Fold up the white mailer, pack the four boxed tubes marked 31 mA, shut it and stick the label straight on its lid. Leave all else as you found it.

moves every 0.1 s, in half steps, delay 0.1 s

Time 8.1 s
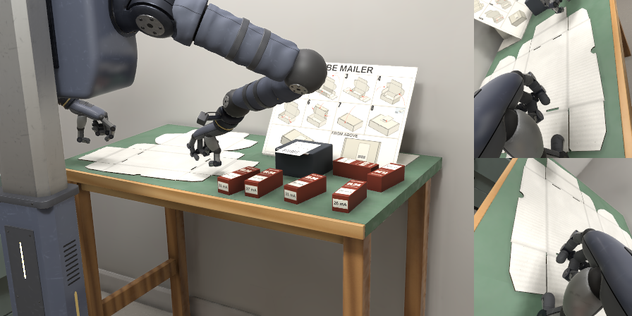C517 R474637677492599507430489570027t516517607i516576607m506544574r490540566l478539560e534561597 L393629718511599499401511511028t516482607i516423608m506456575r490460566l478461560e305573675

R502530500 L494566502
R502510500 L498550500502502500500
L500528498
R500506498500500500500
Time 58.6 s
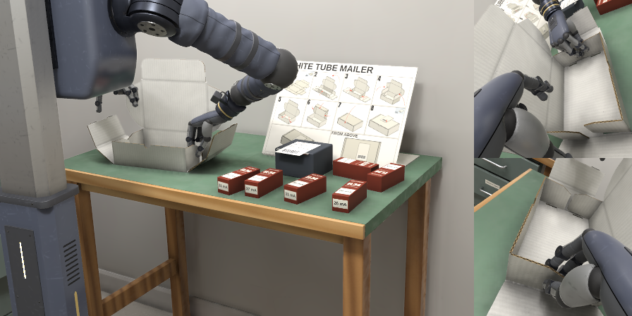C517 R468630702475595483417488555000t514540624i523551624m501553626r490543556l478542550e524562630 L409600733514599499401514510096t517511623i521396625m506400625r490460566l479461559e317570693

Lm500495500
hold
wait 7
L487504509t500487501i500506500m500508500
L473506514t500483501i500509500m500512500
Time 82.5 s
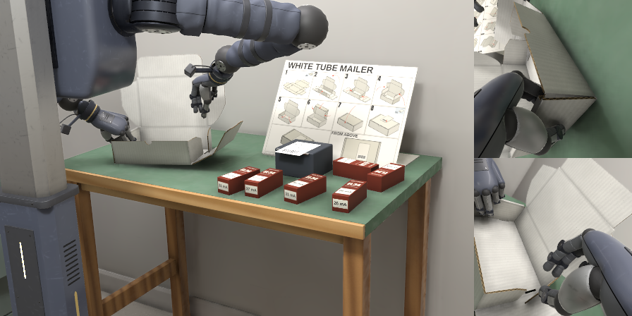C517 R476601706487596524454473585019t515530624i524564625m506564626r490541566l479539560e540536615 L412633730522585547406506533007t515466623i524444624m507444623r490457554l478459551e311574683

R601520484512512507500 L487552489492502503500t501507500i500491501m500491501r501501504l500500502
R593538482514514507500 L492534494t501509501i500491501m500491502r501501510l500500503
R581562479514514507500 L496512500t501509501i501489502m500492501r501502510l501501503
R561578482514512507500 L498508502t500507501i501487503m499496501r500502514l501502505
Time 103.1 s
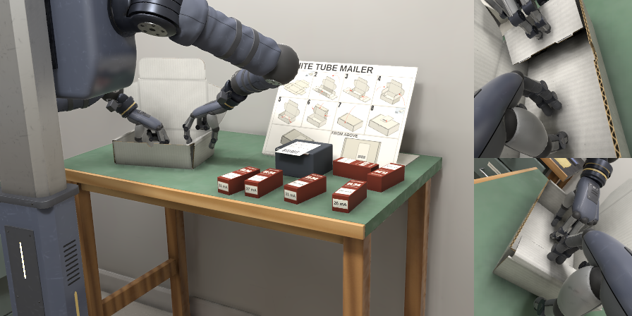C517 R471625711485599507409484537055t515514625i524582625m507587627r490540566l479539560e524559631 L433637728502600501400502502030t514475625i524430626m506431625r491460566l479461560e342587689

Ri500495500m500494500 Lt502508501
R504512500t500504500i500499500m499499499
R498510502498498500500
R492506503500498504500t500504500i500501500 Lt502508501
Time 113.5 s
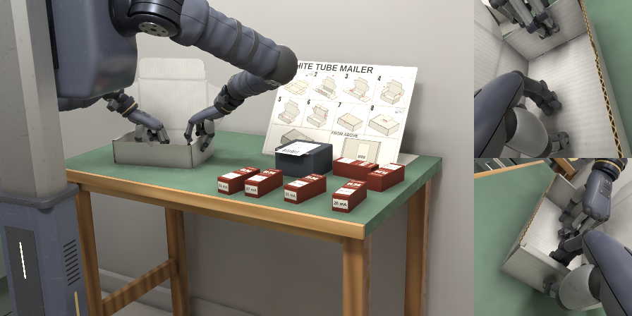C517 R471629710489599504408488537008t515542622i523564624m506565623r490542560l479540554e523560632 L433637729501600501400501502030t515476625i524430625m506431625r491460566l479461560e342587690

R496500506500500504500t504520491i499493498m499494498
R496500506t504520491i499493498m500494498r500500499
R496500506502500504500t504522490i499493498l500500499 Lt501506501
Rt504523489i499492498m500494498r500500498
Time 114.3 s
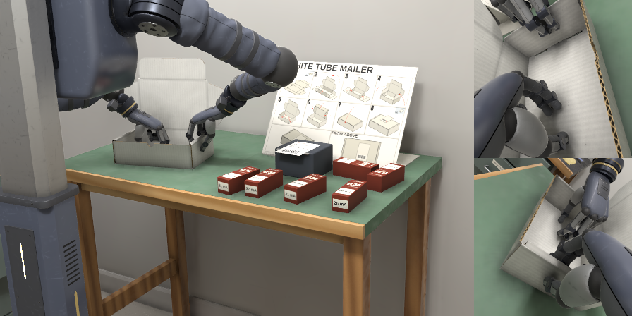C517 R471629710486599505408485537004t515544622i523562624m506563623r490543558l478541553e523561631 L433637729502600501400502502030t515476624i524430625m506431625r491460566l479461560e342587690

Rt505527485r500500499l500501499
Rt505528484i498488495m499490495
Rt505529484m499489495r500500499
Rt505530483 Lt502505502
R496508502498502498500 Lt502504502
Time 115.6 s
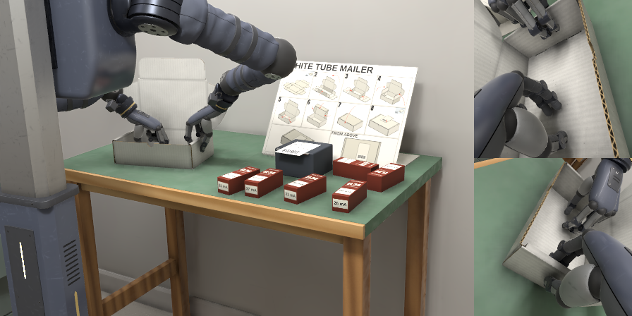C517 R471630710500600503408499538003t515544622i523562624m507563622r490543555l478542551e523556635 L432637728502600501400502502029t514474624i524430625m506431625r491460566l479461560e342587689

Lt504507501
Rt505529484m499489496
R501548490492500501500t504523489i499489497m499492498r499500500
R503552488494500506500t503515493i500493498m499496499 Lt505507501
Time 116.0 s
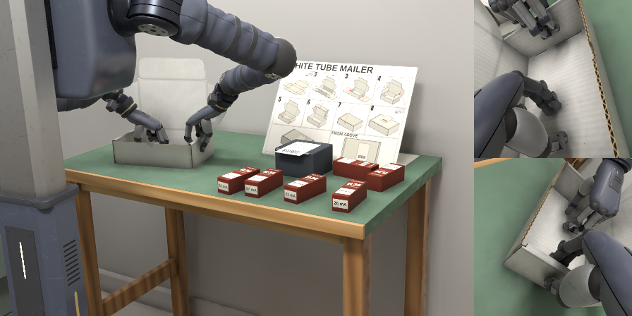C517 R471630710501600503407500538003t515544621i523562624m506563622r490543556l478542551e523556635 L432637728502600501400502502029t514474624i524430625m506431625r491460566l479461560e342587689

R503554488496498508500t502511496i500496499m500498500
R503556488496498508500t502507498i500497500m500500501 Lt505508502
Rt501505499i500499500m500501501
R501556488492500501500t501504500m500502501
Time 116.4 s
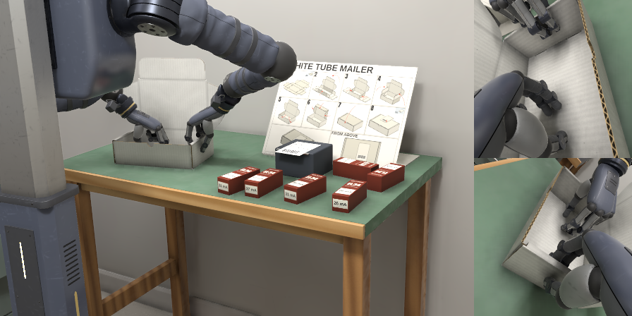C517 R471630710495600505407494537005t515543622i523562624m506563623r490544556l478542551e523558633 L432637728502600501400502502029t514474624i524430625m506431625r491460566l479461560e342587689

Rt501503500i499500500
Rt501503499i500501500m500502500 Lt506509502
Rt501503499r500499501l501500501
hold
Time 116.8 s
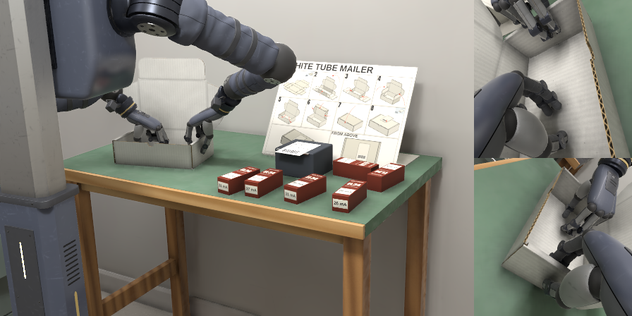C517 R471631710495600506407493537009t515540623i523563624m506566624r490544555l478542550e523559633 L432637728502600501400502502029t515474624i524430625m506431625r491460566l479461560e342587689

Rr500499502
Rt501503500m500501501l501499501
Rr500499503l501499502
Lt506510502
Ri500501500r500499503
hold
Lt506510501
Rr500499503
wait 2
Lt506510502
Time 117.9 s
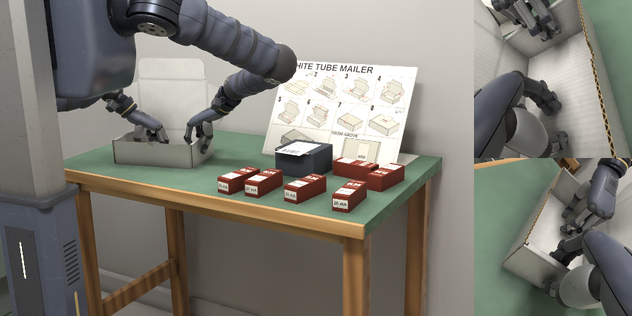C517 R471631710495600507408492537010t515540624i523564624m506567625r490542556l478541553e524559632 L432637729502600501400502502029t515475624i524430625m506431625r491460566l479461560e342587689

hold
hold
hold
hold
hold
hold
hold
Lt507510502
hold
hold
hold
Lt507511502
hold
hold
hold
hold
Lt506511501
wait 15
Lt506510502
hold
hold
hold
hold
hold
hold
hold
hold
hold
hold
hold
hold
hold
R503526492t500501500i500501501m500501500r500500502l500500501 L496502498t506519501i500493500m500492500
R502498498t500490501i500507501m500506500l501499502 L498476500t506525501i500489500m500489500
R500464502492502501500t500476501i500516501m500514500r500499505l501498503 L502446504t503521499
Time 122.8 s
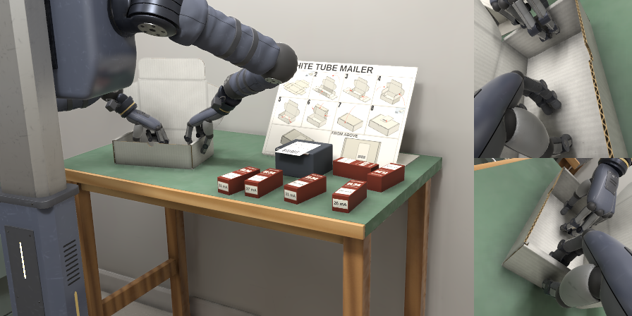C517 R471630710495600505407494537011t515540624i523565625m506568625r490543557l478541553e524559632 L432636728501600500400501502045t520486625i524427626m506427625r491460566l479461560e341587689

R500428500498504504500t500471500i500518500m500516500r500498508l500499505 L502422502t496500499m500495500
R505404486 L500414496t495491500
R512406469500502504500t500489500r500499505 L496418498t495489500
R524424443500504504500r500500502l501500502 L473436508
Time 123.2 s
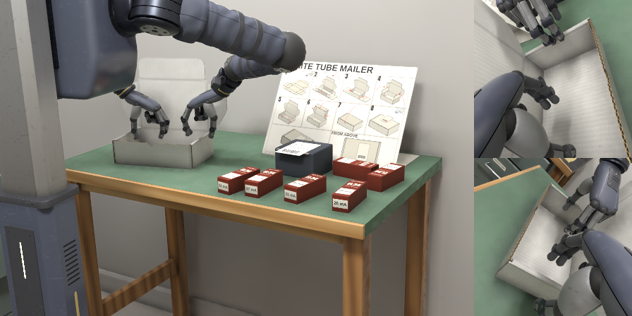C517 R472612707493600503408492539058t515511624i523583625m506584625r490540565l478539558e530550629 L432618728502600500400502502055t516490625i524420625m506420625r491460566l479461560e339583694

R533446418500504504500 L445458517500502498500
R538460404502502504500 L422482523497508488500
R539464398502502504500 L410502526496514476500
R538468400500502504500 L404512530494518466500
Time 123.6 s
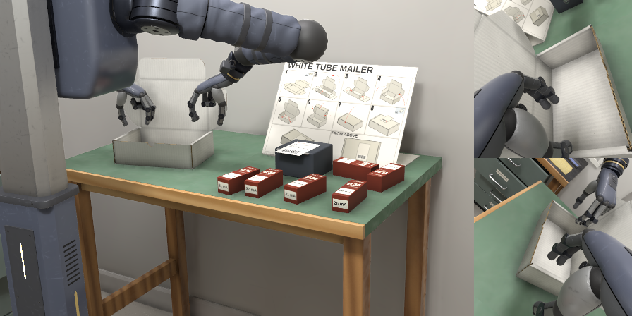C517 R480602688490599505410489541060t515509625i523584625m506585625r490540566l479539560e540543608 L417612733511599498401511508053t515487625i524420625m506420625r491460566l479461560e326578692

R538470404500502504500 L406516532494520464500e452498463
R538472408500502504500 L416526533494520462500
R533474418500502504500 L430540528494520464500
R521486451500502504500 L463556514496516472500
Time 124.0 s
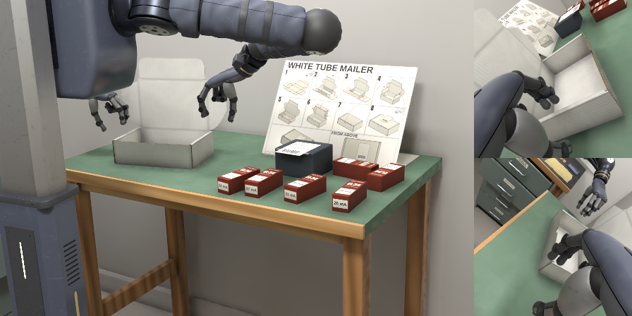C517 R487595668488599506411487543060t515509625i523584625m506585625r490540566l479539560e543535585 L400617739537592491410538520053t515487625i524420625m506420625r491460566l479461560e320579686

R507498484 L496568502497512480500
L514566497
L518550497
L512526497
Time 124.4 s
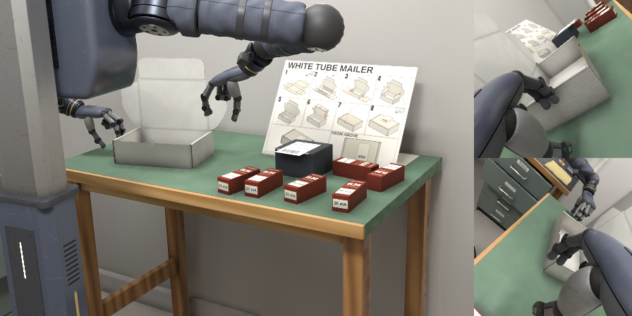C517 R488595666487599506411486543060t515509625i523584625m506585625r490540566l479539560e542535583 L401629739545588487415547524053t515487625i524420625m506420625r491460566l479461560e326583686

hold
hold
hold
hold
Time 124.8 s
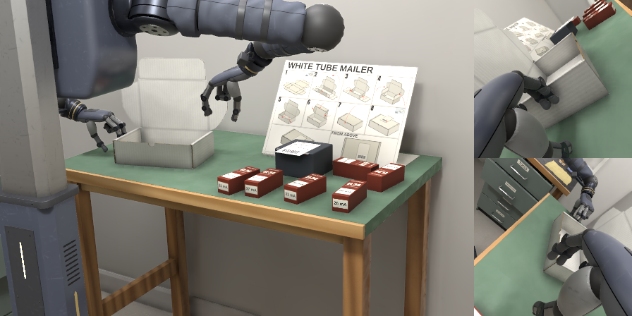C517 R488595666487599506411486543060t515509625i523584625m506585625r490540566l479539560e542535583 L402631739545589488415547524053t515487625i524420625m506420625r491460566l479461560e327584685

hold
R500500496
R501500492
hold
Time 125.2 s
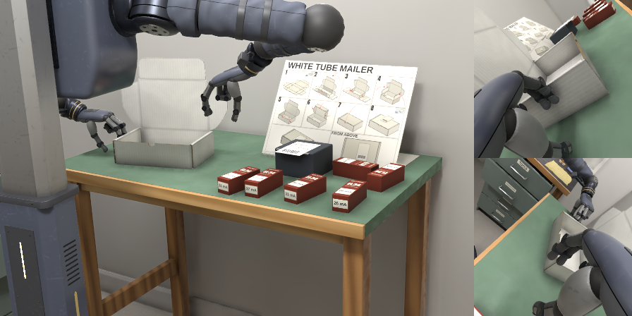C517 R488595666487599506411486543060t515509625i523584625m506585625r490540566l479539560e542535583 L402631739545589488415546524053t515487625i524420625m506420625r491460566l479461560e327584685

hold
hold
R498500500
R496498502
R494496504504498504500
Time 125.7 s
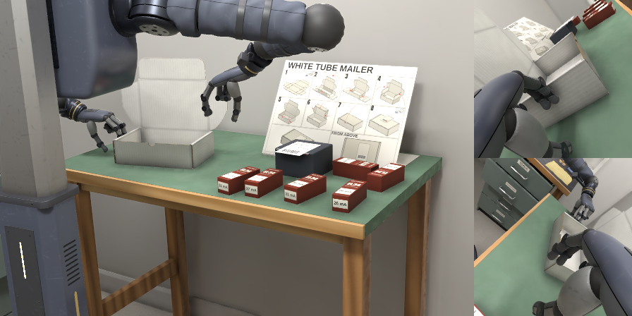C517 R488595665487599506411486543060t515509625i523584625m506585625r490540566l479539560e542534582 L402631739545589488415546524053t515487625i524420625m506420625r491460566l479461560e327584685

R489494509508498506500
R485492513511496509500
R481488517515496513500
R479486523517496515500
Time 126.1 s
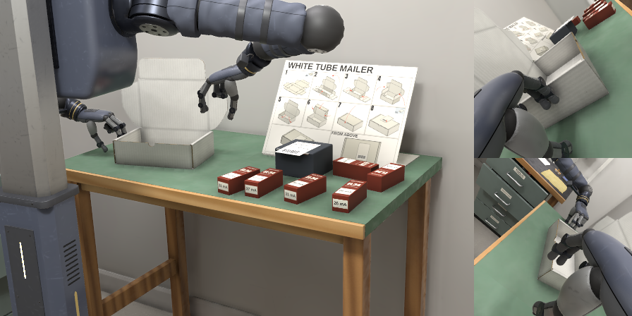C517 R485593668481598512411478540060t515509625i523584625m506585625r490540566l479539560e542535583 L402631739545589488415546524053t515487625i524420625m506420625r491460566l479461560e327584685

R476480529521498517500
R476476533525498520500
R478474535529502520500
R479470541531504522500
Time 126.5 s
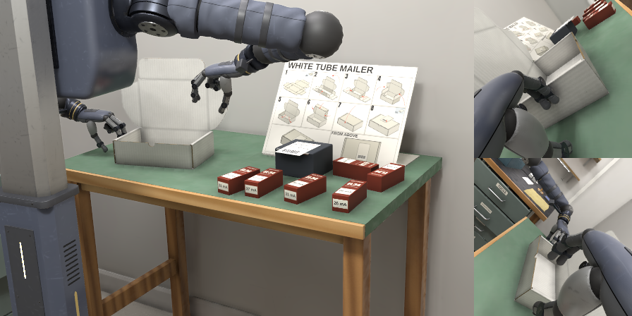C517 R479587676467590530415458533060t515509625i523584625m506585625r490540566l479539560e542539584 L402631739545589488415546524053t515487625i524420625m506420625r491460566l479461560e327584685

R485468545533508522500
R495466548535514520500
R505468550535520520500
R517470553535524518500
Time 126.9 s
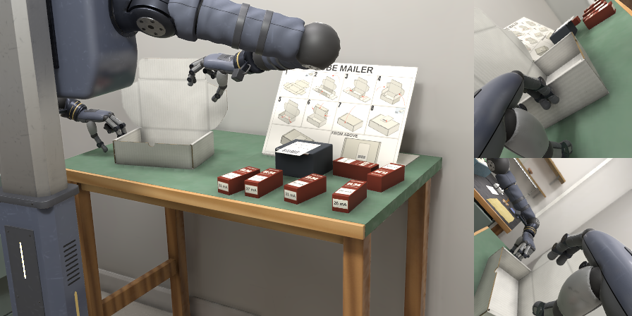C517 R477580686459576550425440528060t515509625i523584625m506585625r490540566l479539560e540544584 L402631739545589488415546524053t515487625i524420625m506420625r491460566l479461560e327584685

R531474552533530514500
R543482551529538512500e481542485
R557492548525542510500e481540483
R572504541520546505500e477540481
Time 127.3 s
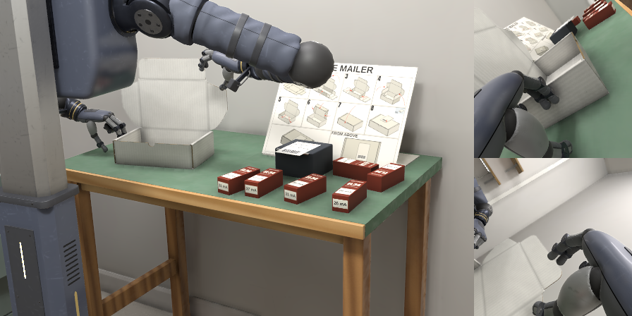C517 R487575699469556577440425530060t515509625i523584625m506585625r490540566l479539560e536555581 L402631739545589488415546524053t515487625i524420625m506420625r491460566l479461560e327584685

R584520529512548501500e474542474
R591538518504550498500e472542470
R598554504494550496500e470540468
R605568491484550493500e468536464
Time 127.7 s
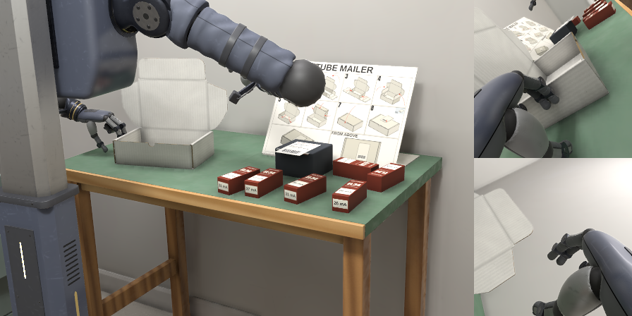C517 R504580704495552585452424544060t515509625i523584625m506585625r490540566l479539560e532561576 L402631739545589488415546524053t515487625i524420625m506420625r491460566l479461560e327584685

R614578473472552492500
R615584457458548491500e472522464
R602576446448538491500e480512471
R578564439446524495500e485508479
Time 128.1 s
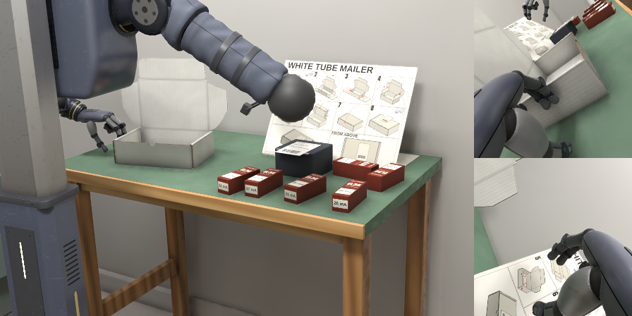C517 R532600695528573562471445578060t515509625i523584625m506585625r490540566l479539560e525567567 L402631739545589488415546524053t515487625i524420625m506420625r491460566l479461560e327584685

R556552433446514501500e487506481
R535544428448504505500e489504483
R517534423451496507500e491502483
R503526420455488509500e493502484
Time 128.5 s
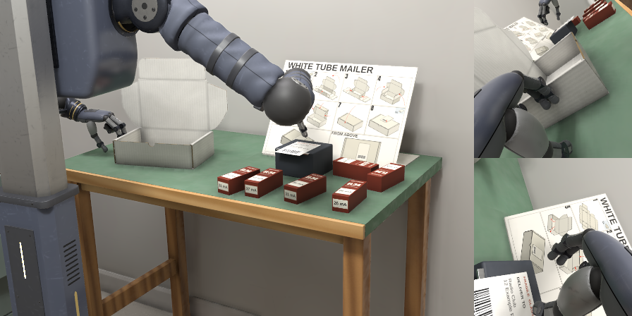C517 R541610680529590533476474593060t515509625i523584625m506585625r490540566l479539560e523567564 L402631739545589488415546524053t515487625i524420625m506420625r491460566l479461560e328584685

R493516419459482513500e493500486
R487508421463476516500e493500488
R487500425469474516500e493502490
R491494427477472517500e489506489
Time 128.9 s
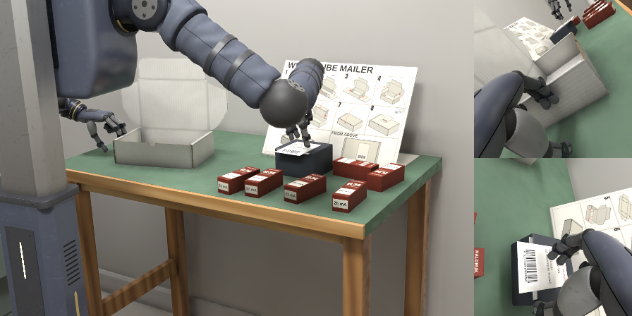C517 R538613662517598509463498593060t515509625i523584625m506585625r490540566l479539560e522568561 L402631739545589488415546524053t515487625i524420625m506420625r491460566l479461560e327584685

R496490430485472519500e485510489
R502486432493474520500e483512489
R508486438499478518500e481514489
R512488445503482514500e481514491
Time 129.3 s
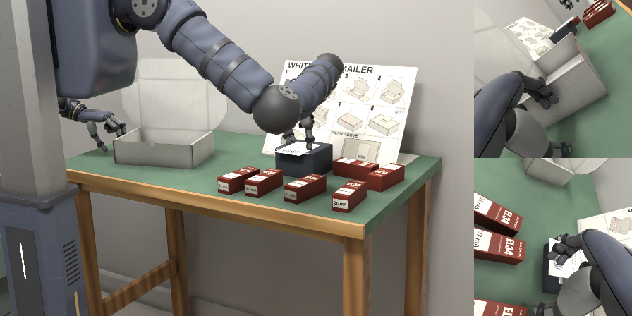C517 R537610647503600503446499584060t515509625i523584625m506585625r490540566l479539560e518570558 L402631739545589488415546524053t515487625i524420625m506420625r491460566l479461560e327584685

R511488453505486512500e483514491
R507490456507488510500e485510491
R504490462509488511500e487508491
R504490468507490508500e488506495
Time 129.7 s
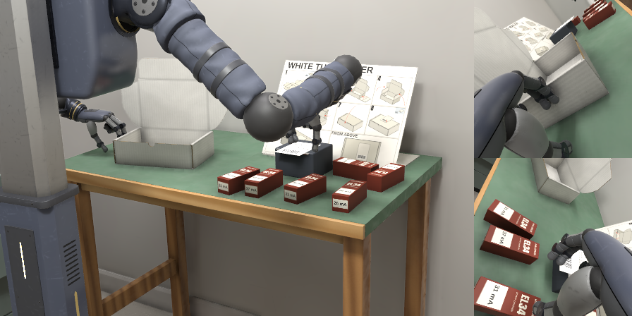C517 R539608636492599509436488576060t515509625i523584625m506585625r490540566l479539560e513573554 L402631739545589488415546524053t515487625i524420625m506420625r491460566l479461560e327584685

R504492476506492506500e492506497
R501494482506494504500
R501498488
hold
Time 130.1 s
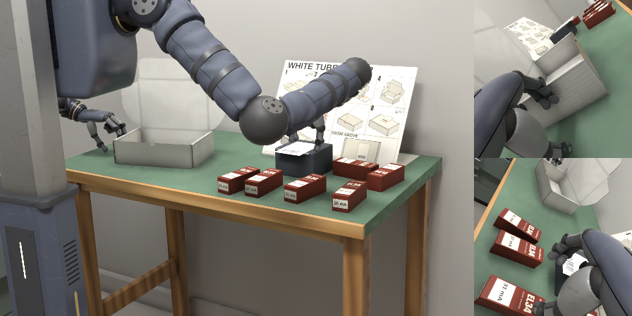C517 R539606632489598513434483573060t515509625i523584625m506585625r490540566l479539560e512574554 L402631739545589488415546524053t515487625i524420625m506420625r491460566l479461560e327584685

hold
R500530500
R500560500
R500572500
